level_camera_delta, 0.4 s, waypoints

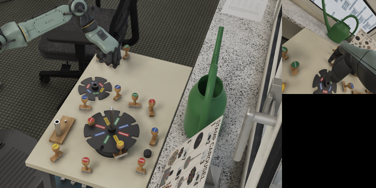R -83 1191 1396, 1 100 0, 86 -1 -51, 27, tips 20 24 149, 19 88 150, 8 52 89, -13 48 79. Camera 2032, 3 70 71, 100 -4 0

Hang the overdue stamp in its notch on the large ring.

R518511612500515500499t500500500i500499500m500500500r500500500
